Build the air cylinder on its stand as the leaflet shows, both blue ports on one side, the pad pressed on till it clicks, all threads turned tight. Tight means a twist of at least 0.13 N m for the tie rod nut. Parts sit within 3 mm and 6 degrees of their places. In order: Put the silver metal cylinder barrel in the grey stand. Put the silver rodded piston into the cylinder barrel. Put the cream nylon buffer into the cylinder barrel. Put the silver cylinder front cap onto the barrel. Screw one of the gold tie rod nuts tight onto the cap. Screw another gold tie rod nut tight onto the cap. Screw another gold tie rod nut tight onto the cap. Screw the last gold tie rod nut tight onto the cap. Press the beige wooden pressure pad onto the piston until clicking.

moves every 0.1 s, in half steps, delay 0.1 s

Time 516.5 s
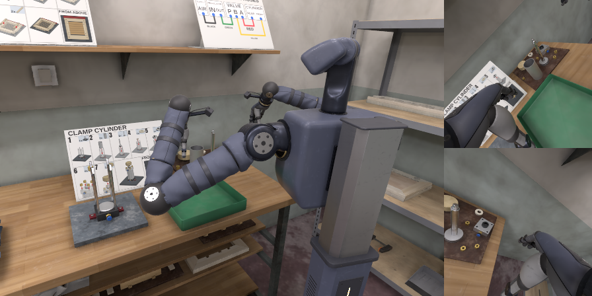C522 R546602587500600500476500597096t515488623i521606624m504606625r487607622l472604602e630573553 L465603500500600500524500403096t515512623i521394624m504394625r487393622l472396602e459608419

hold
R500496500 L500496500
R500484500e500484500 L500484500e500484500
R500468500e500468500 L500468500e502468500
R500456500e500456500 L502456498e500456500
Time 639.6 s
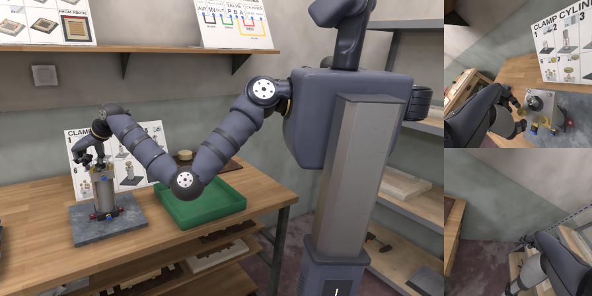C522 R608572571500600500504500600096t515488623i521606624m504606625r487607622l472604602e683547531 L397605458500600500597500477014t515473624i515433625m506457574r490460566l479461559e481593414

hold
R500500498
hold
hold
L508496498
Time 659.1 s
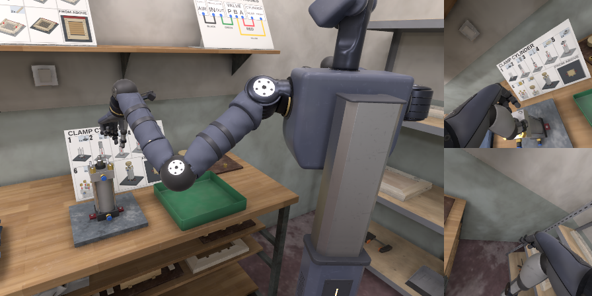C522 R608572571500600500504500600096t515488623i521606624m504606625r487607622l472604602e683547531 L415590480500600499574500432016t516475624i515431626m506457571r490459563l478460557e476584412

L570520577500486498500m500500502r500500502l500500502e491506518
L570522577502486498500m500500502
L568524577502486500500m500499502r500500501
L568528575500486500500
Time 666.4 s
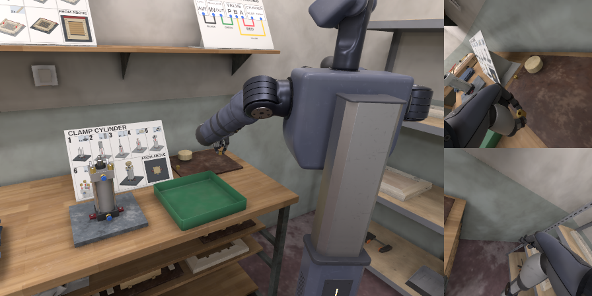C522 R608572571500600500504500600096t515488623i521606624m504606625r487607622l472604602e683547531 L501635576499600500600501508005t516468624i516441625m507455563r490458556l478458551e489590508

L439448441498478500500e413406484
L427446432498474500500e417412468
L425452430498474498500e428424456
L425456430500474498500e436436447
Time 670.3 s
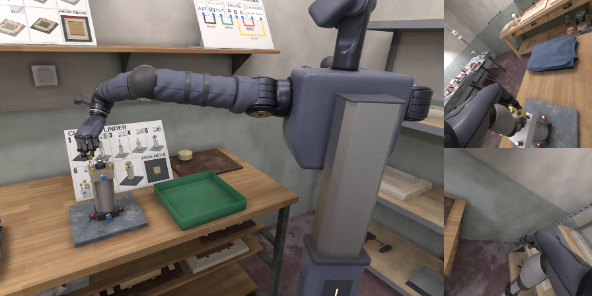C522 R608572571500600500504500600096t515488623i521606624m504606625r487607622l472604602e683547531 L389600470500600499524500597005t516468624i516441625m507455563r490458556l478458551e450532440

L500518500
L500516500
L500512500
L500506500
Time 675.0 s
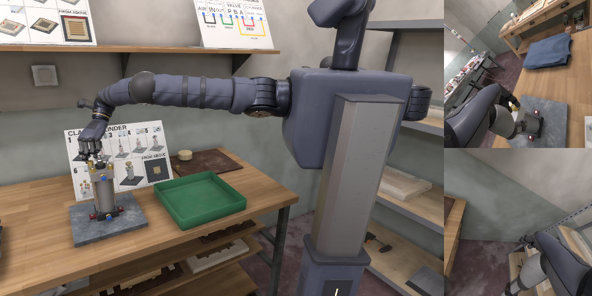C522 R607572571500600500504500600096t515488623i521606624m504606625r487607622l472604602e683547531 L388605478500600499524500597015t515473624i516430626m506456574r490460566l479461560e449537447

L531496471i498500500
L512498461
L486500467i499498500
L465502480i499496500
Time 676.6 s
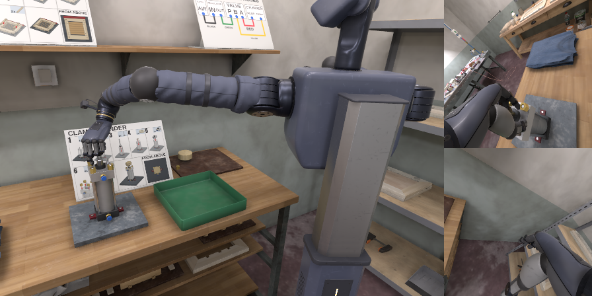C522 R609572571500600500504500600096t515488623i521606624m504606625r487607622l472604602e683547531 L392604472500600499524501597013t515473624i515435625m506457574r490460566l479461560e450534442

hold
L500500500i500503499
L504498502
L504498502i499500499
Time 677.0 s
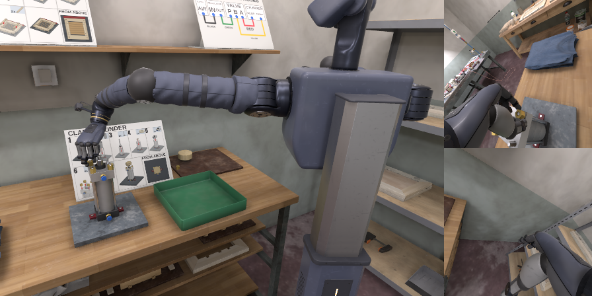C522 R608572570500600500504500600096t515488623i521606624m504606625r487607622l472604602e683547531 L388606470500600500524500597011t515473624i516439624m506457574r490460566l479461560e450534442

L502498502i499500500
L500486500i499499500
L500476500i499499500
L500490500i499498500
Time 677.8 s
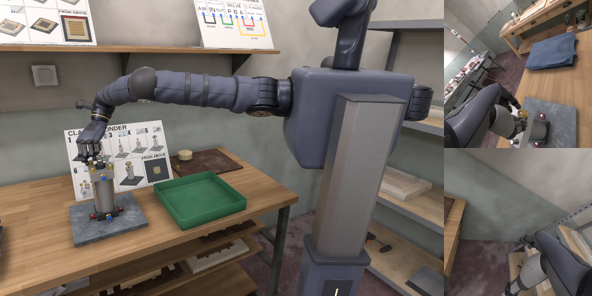C522 R608572571500600500504500600096t515488623i521606624m504606625r487607622l472604602e683547531 L389605471500600499524500597013t515473624i515435625m506456574r490460566l479461560e450533442

hold
hold
hold
L502496508
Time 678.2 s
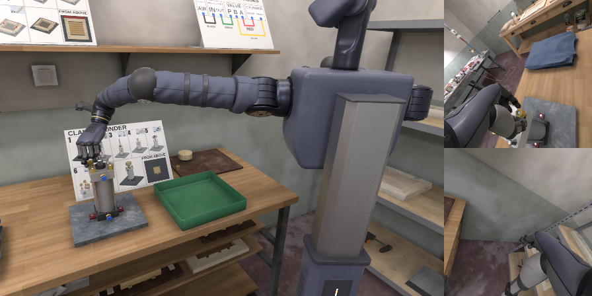C522 R608572571500600500504500600096t515488623i521606624m504606625r487607622l472604602e683547531 L389606471500600499524500597014t515473624i515433625m506456574r490460566l479461560e450534442

L501492516
L491494522
L483498527
L496500534i500504499
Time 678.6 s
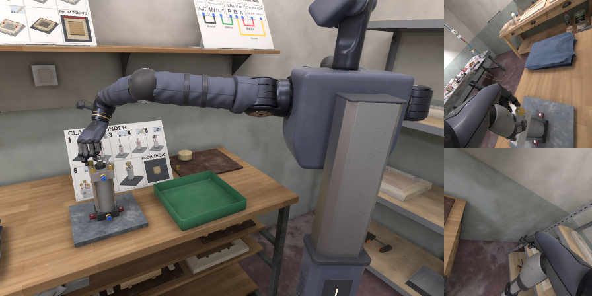C522 R608572570500600500504500600096t515488623i521606624m504606625r487607622l472604602e683547531 L388605473500600499524501597015t515473624i515430626m506456574r490460566l479461560e449535444

L514500533
L531500520i500506499
L542500498i499505499
L533498474i498501500
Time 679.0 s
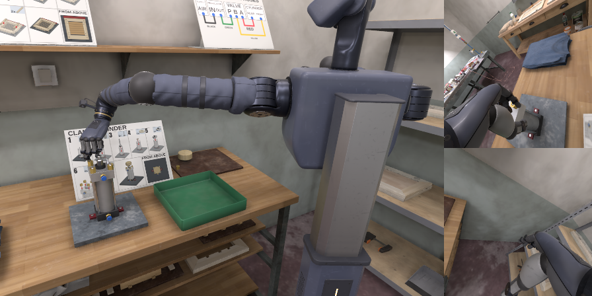C522 R607572571500600500504500600096t515488623i521606624m504606625r487607622l472604602e683547531 L389605479500600500524500597013t515473624i516434625m506457574r490460566l479461560e449536447

L512498461
L486500467i499498500
L467502482i499497501
L462502506i499497501
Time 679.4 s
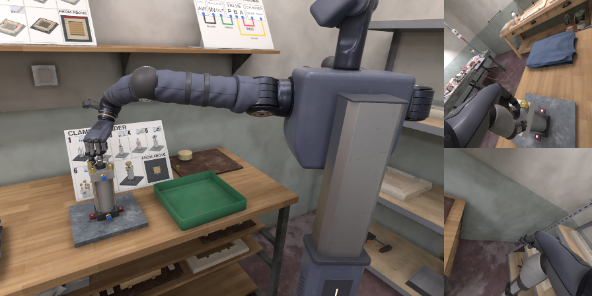C522 R608572570500600500504500600096t515488623i521606624m504606625r487607622l472604602e683547531 L393605473500600500524500597012t515473624i515436625m506457574r490460566l479461560e450533442

L471502527
L494502536
L516500535
L533498520i501506498
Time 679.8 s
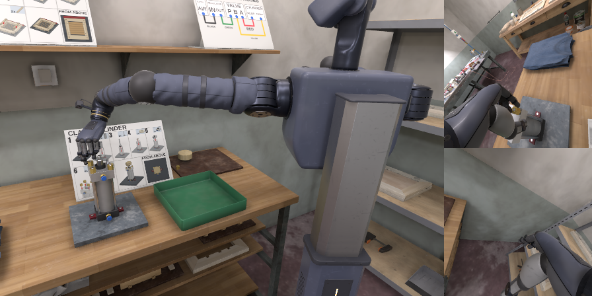C522 R607572571500600500504500600096t515488623i521606624m504606625r487607622l472604602e683547531 L387605476500600499524501597016t515473624i514428626m506456574r490460566l479461560e449536447

L544500502
L541498480i498506498
L520494461i498498500
L490498463i498496501
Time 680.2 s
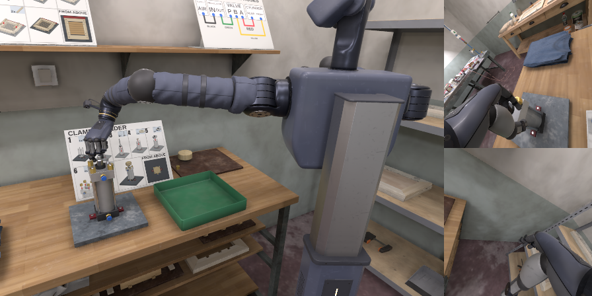C522 R608572571500600500504500600096t515488623i521606624m504606625r487607622l472604602e683547531 L393605478500600499525501597011t515473624i516438624m506457574r490460566l479461560e449534444

L467504480i498497501
L460506502i498495502
R492500504 L465508524i499498501
L490504540i499501500
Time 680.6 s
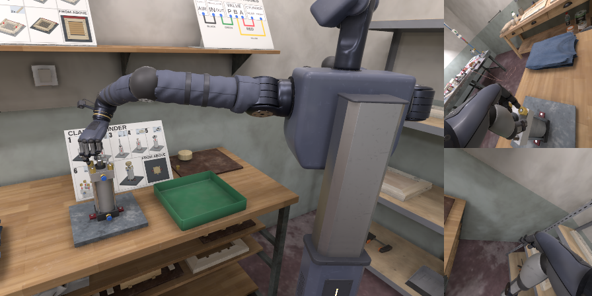C522 R608571570500600500504500600096t515488623i521606624m504606625r487607622l472604602e683547531 L389604472500600499523501597015t515473624i514431626m506456574r490460566l479461560e449534443

L516498539
R508500498 L535496518i500502499
L544496496i499503499
L533496474e506484466
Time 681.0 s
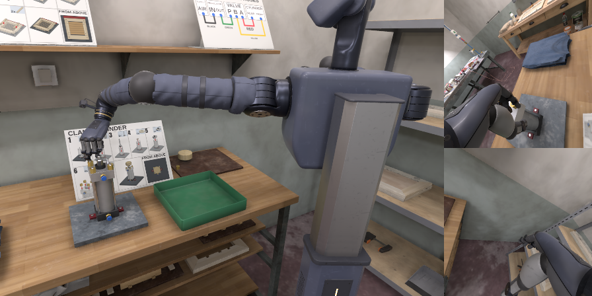C522 R607572571500600500504500600096t515488623i521606624m504606625r487607622l472604602e683546531 L389605479500600500524500597013t515473624i515434625m506457574r490460566l479461560e449536447

L512500463i499498500e508490464
L483502469
L467502480i500498500
L475506487
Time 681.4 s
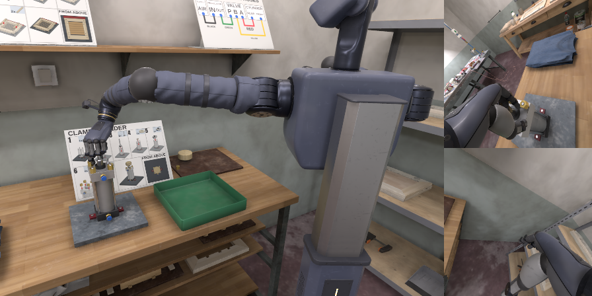C522 R608571570500600500504500600096t515488623i521606624m504606625r487607622l472604602e683547531 L392605473500600500524500597014t515473624i515433625m506457574r490460566l479461560e450534441

L488508489i500501500
hold
hold
hold
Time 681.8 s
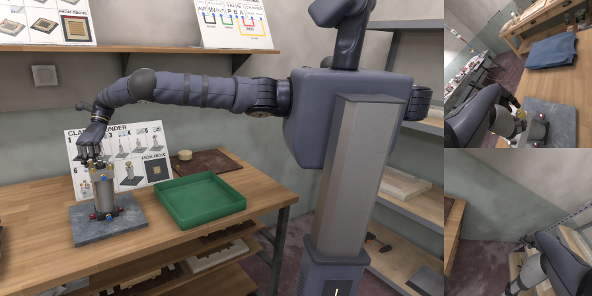C522 R608572571500600500504500600096t515488623i521606624m504606625r487607622l472604602e683547531 L389606471500600499524500597014t515473624i515432625m506456574r490460566l479461560e450534442

L500500500
hold
hold
L500500500
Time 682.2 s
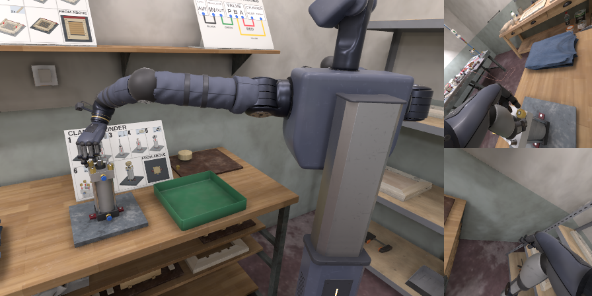C522 R608572571500600500504500600096t515488623i521606624m504606625r487607622l472604602e683547531 L389606471500600499524500597014t515473624i515432625m506457574r490460566l479461560e450534442

hold
R500500500
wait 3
L504496508
L503494516
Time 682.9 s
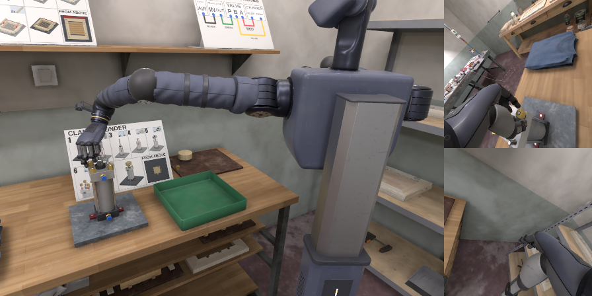C522 R608572571500600500504500600096t515488623i521606624m504606625r487607622l472604602e683547531 L389606471500600499524501597014t515473624i515432625m506457574r490460566l479461560e450534442

L491496522
L483498527
L494500534i501503500
L514502535i501505499
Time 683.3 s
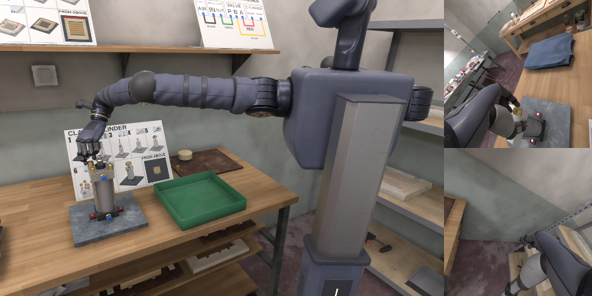C522 R608571570500600500504500600096t515488623i521606624m504606625r487607622l472604602e683547531 L387605475500600499524501597016t515473624i514428626m506456574r490460566l479461560e449536446

L533500520i501507499
L542498498i499506499
L531496473
L510498460i499499500
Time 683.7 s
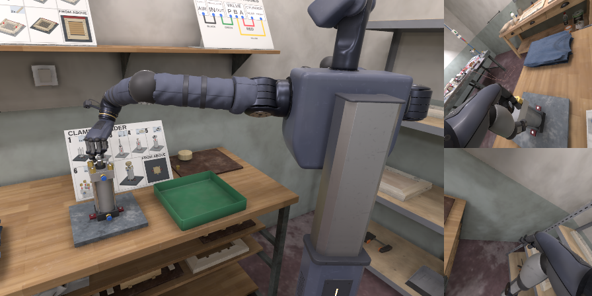C522 R608572571500600500504500600096t515488623i521606624m504606625r487607622l472604602e683547531 L393605478500600499524501597013t515473624i516435625m506457574r490460566l479461560e449536445

L484500467i499497500
L467502484
L464502506i500497501
L473502527
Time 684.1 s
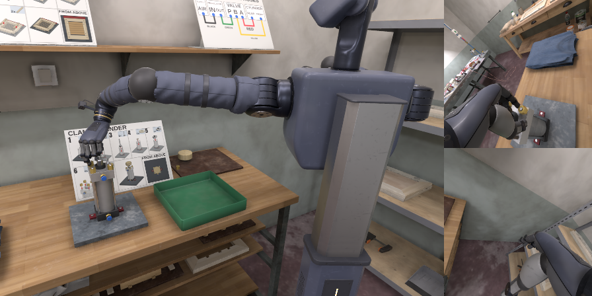C522 R608571570500600500504500600096t515488623i521606624m504606625r487607622l472604602e683547531 L390605472500600499523501597015t515473624i514431625m506456574r490460566l479461560e450534442

L494502536
L514500535i500504499
L535498524i500506499
L548498506i499507498
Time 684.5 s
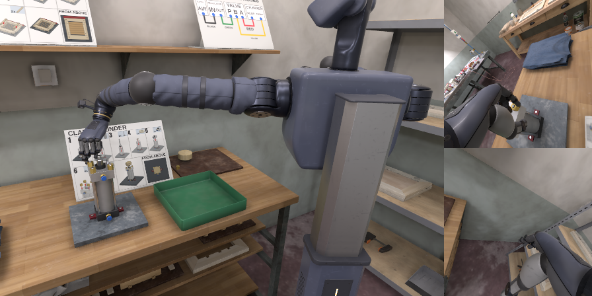C522 R607572571500600500504500600096t515488623i521606624m504606625r487607622l472604602e683547531 L388605478500600499524501597016t515473624i517429626m506456574r490460566l479461560e449537447

L543498478i498505499
L518494457i498499500
L488498463i499498500
L461504482i499498500
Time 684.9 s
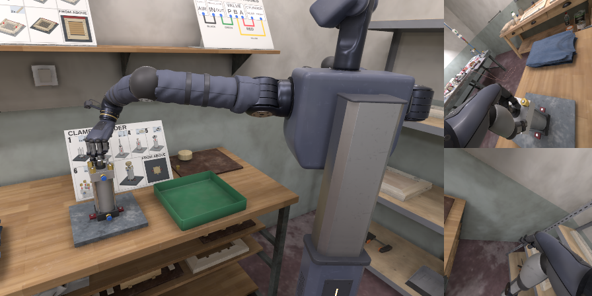C522 R609572571500600500504500600096t515488623i521606624m504606625r487607622l472604602e683547531 L394605474500600499524501597012t515473624i516436625m506457574r490460566l479461560e450533441

L460504508
L473502529
L496500538i500501500
L518498535i500502500
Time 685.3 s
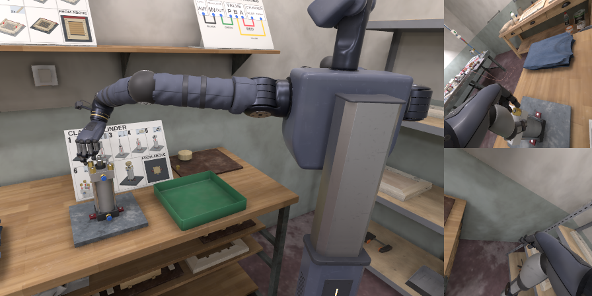C522 R607572571500600500504500600096t515488623i521606624m504606625r487607622l472604602e683547531 L387606475500600499524501597015t515473624i515431625m506456574r490460566l479461560e449536446

L535498518i500502500
L546498502
L543498478i497504499
L524494455i497499500
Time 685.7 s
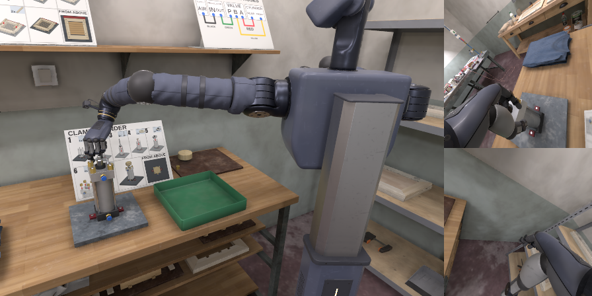C522 R607572571501600500504500600096t515488623i521606624m504606625r487607622l472604602e683547531 L392606479500600500525500597012t515473624i517436625m506457574r490460566l479461560e449535445

L490500453i498496501
L461508468
L467510486i500498500
hold
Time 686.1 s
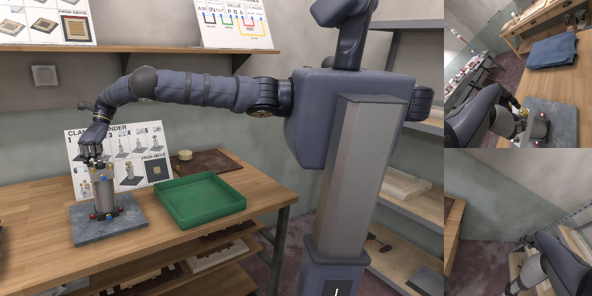C522 R608571570500600500504500600096t515488623i521606624m504606625r487607622l472604602e683547531 L389606470500600500524500597013t515473624i515434625m506456574r490460566l479461560e450533442

hold
hold
hold
L498500498
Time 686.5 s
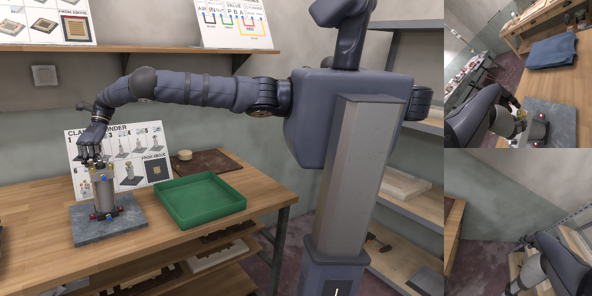C522 R608572571500600500504500600096t515488623i521606624m504606625r487607622l472604602e683547531 L389606471500600499524500597014t515473624i515433625m506456574r490460566l479461560e450533442

L496502500500496500500t500498500i500502500
L498502500500488500500t501490498i501509498m500500498r500500498l500499498
L502500502500488500500t500496499i500503499m501500500r500500499l501500500
Lt499502501i499498501r500500501
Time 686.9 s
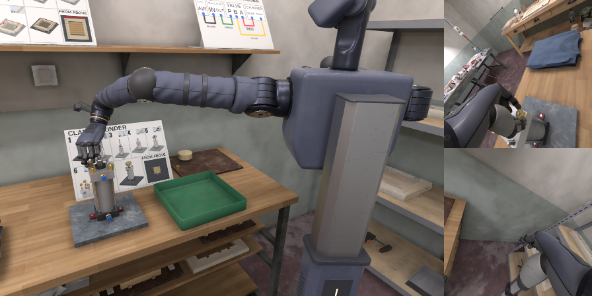C522 R608572571500600500504500600096t515488623i521606624m504606625r487607622l472604602e683547531 L389606470500600500519500598006t516468623i516438624m506457573r490460565l478461559e450534443

L502498500500498500500t499505501m500500501r500500501l500500501
hold
Lt500501500
hold
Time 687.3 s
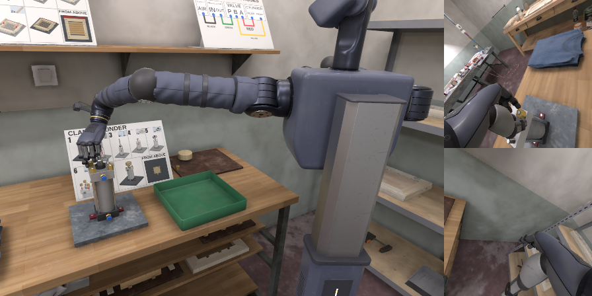C522 R608572571500600500504500600096t515488623i521606624m504606625r487607622l472604602e683547531 L389606471500600500517500599013t515473624i515434626m506457574r490460566l478461560e449534444

Lt500495500i500506500
L500500498i501507500
L500500496t500495500i501507500
Lt500496500i500502499
Lt501494498i501508497
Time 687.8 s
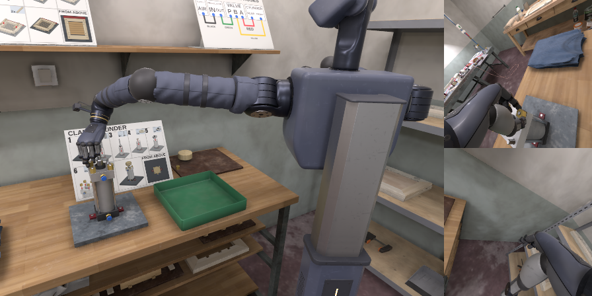C522 R608572571500600500504500600096t515488623i521606624m504606625r487607622l472604602e683547531 L389606470500600499517500599006t515469624i515439626m506457574r490460566l478461560e449534444

Lt502481493i504520492m500500497r500500498l501500498
Lt504470486i506531485r500500497
Lt504467485i506533483m500500497r500500497l501500497
Lm500500497r500500497
Lt504468485m500500497r500500497l501500498
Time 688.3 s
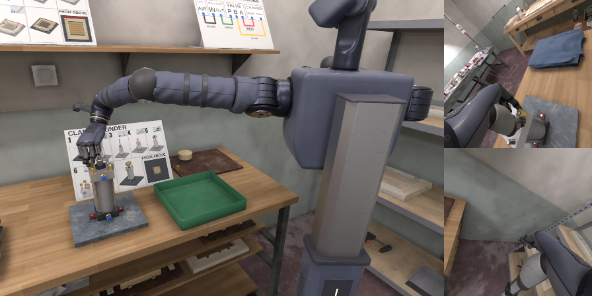C522 R608572571500600500504500600096t515488623i521606624m504606625r487607622l472604602e683547531 L389606470500600499517501599003t515467624i516441625m506456571r490460563l479461557e449534444

Lm500500497r500500497l501500498
Lm500500497r500500497l500500498
hold
L500498498m500500497r500499497l500500498
L500496498
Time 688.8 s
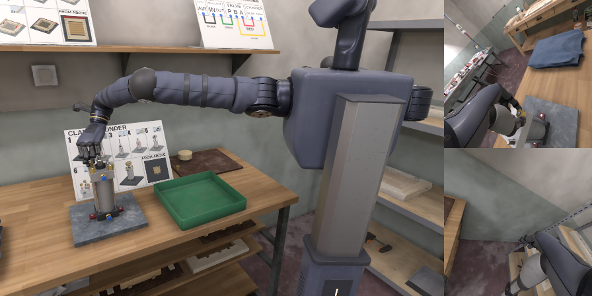C522 R608572571500600500504500600096t515488623i521606624m504606625r487607622l472604602e683547531 L389606470500600499517501599003t515467624i516441625m506456567r490460559l479461554e449534444

Lm500500497l500499498
hold
Lm500499498r500499499l500499499
hold
L500498498500512500500
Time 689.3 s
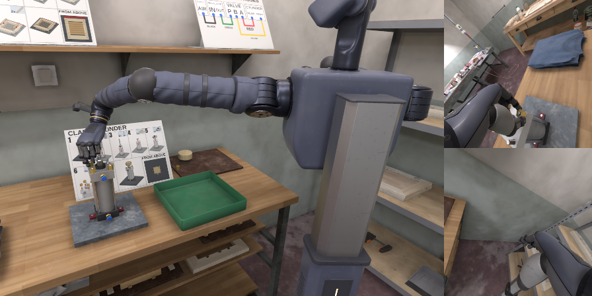C522 R608572571500600500504500600096t515488623i521606624m504606625r487607622l472604602e683547531 L389606470500600499517501599003t515467624i516441625m506455563r490459557l478459552e450534443

L500498498500536500500r499499499l500499499e508486468
L500496498500552500500
L500498498502556500500
L498498500502558500500
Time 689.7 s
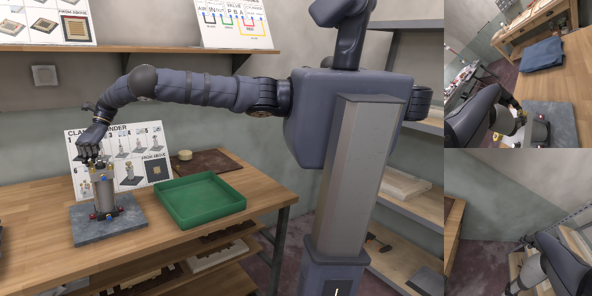C522 R608572571500600500504500600096t515488623i521606624m504606625r487607622l472604602e683547531 L389606470501600499544500590004t519467624i516441625m506455563r490458556l478458551e451531438

L498498500500558500500
L498498502500546500500
L498498502t497467484r500499500
hold
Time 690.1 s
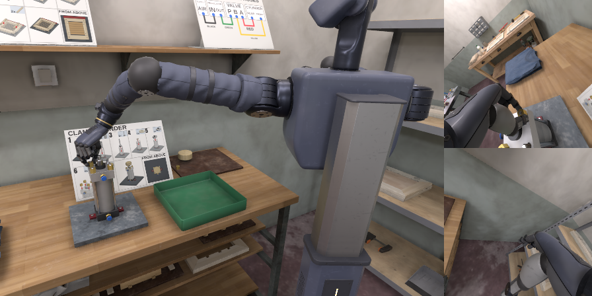C522 R608572571500600500504500600096t515488623i521606624m504606625r487607622l472604602e683547531 L389606470501600499572500569003t522467624i516442625m506455563r490458556l478458551e454526430

Lt495468484
hold
L498498502502502502500
Lt494468485i507533483
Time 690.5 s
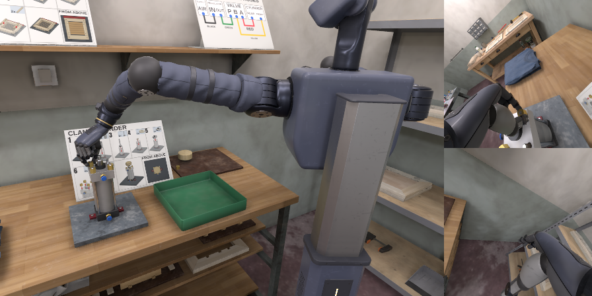C522 R608572571500600500504500600096t515488623i521606624m504606625r487607622l472604602e683547531 L389606470501600499572500569003t522466624i516441625m506455563r490457556l478458551e454526430

hold
L498496502t495483494i503518493
Lt501500500i500500499
L500486504t501501500i500499500
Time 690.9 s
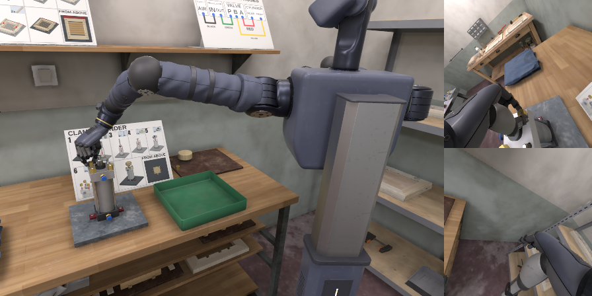C522 R608572571500600500504500600096t515488623i521606624m504606625r487607622l472604602e683547531 L389606470500600499573500569004t521467624i516441626m506455563r490457556l478458551e454526429

L502470506t501502500i500497500
L517474525500502500500t500503500i500497500
L539490554500504500500t498507500i500493500m500500502r500501502l500501501
L552510577500506500500t495506500m500503504r501503503l501502505
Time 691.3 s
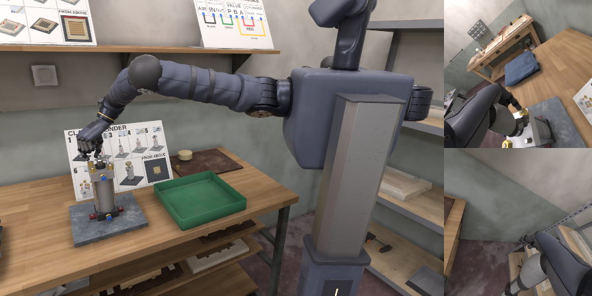C522 R608571570500600500504500600096t515488623i521606624m504606625r487607622l472604602e683547531 L391602474500600500573500568009t522470624i516437625m506455563r490457556l478458551e455525429

L556524587500506500500t494504500m500500505r500501505l501501504e484530535
L558534587500506498500m500500506r500501503l501502504
L560538587500506498500t497500500m500500506r500500502l501501504
L560538585500508500500m500500502r500500502l500501504
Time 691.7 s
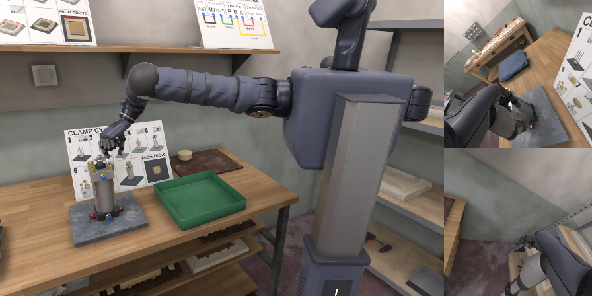C522 R608572571500600500504500600096t515488623i521606624m504606625r487607622l472604602e683547531 L404607492500600500576500564016t516475624i516432626m507456569r490459561l479461556e451530436

L560538585500508500500i499500500m500500502r500500502
L560540583500506500500m500500502r500500502
L560540583500506500500r500500502
L560538583500508500500m500500502r500500502
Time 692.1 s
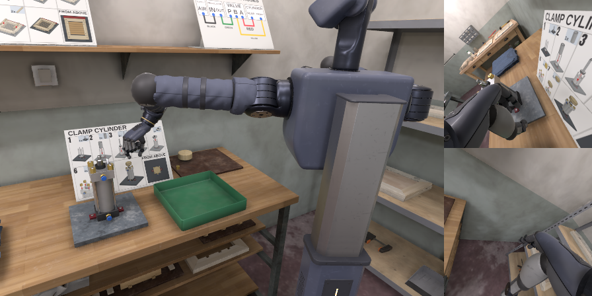C522 R608572571500600500504500600096t515488623i521606624m504606625r487607622l472604602e683547531 L417616511500600500580500560016t515475624i515432626m507457572r490459563l478461559e449538450

L562536583500508500500r500500502
L564534583500506500500
L566532581500506500500
L568530581500508500500
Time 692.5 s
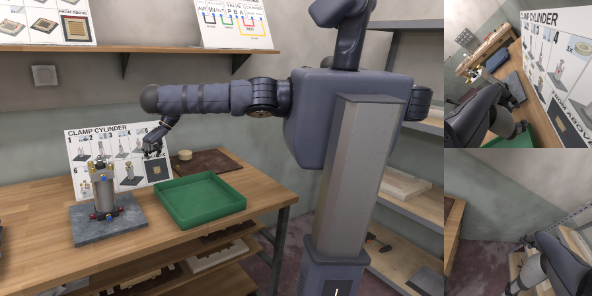C522 R608572571500600500504500600096t515488623i521606624m504606625r487607622l472604602e683547531 L431624530500600499583500556016t515475624i515432626m507457574r490459565l478461559e449549466

L570528579500508500500e524536575
L572526580502506500500
L572524580502506500500
L566528579500506500500
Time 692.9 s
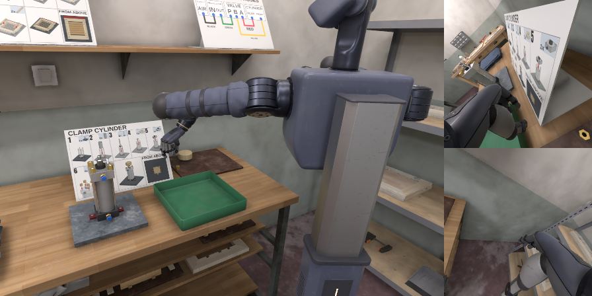C522 R608572571500600500504500600096t515488623i521606624m504606625r487607622l472604602e683547531 L446630548500600500586500552016t515475624i515432626m507457574r490459565l478461559e455557483

L552534583500506500500
L528542579500508500500
L499546570
L478542551502504500500
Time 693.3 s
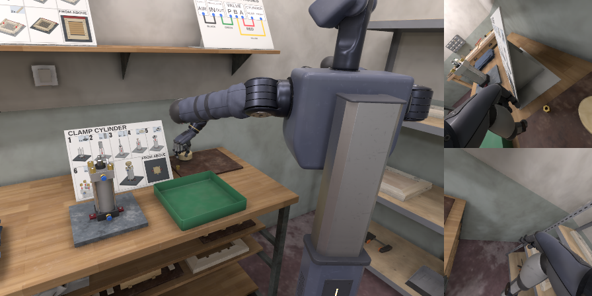C522 R608572571500600500504500600096t515488623i521606624m504606625r487607622l472604602e683547531 L455638565500600499588500547016t515475624i515432626m507457574r490459565l478461559e465566500

L468534533502504500500
L469524519
L477516511
L488508505
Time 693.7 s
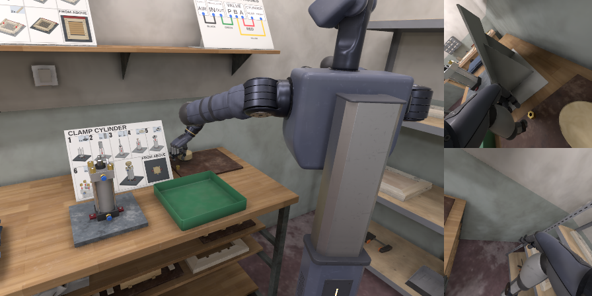C522 R608572571500600500504500600096t515488623i521606624m504606625r487607622l472604602e683547531 L449645572500600499589500546016t515475624i515432626m507457574r490459565l478461559e473570508

hold
L500500500
hold
hold
L500500500
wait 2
L502516500
